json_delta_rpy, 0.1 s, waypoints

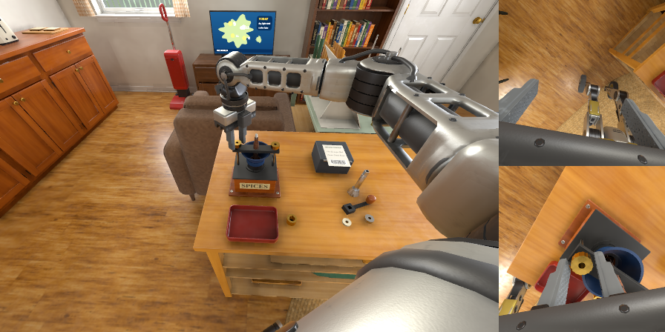R 536 -207 187, 0 0 -100, 33 -94 0, 34. L 417 288 426, 0 0 -100, 0 -100 0, 110. Base. Head -27 46. Camera 112 -36 550, 62 -31 -72, -45 -89 0

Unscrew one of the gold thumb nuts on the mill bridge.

{"right": {"position": {"x": 0.3, "y": 0.2, "z": -0.2}, "rotation": {"roll": 0.0, "pitch": 0.0, "yaw": -55.7}}, "left": {"position": {"x": 0.8, "y": 0.2, "z": 0.3}}, "base": {"forward": 0.1, "left": 0.0, "turn_left": 0.0}, "head": {"pan": 0.2, "tilt": -0.1}}
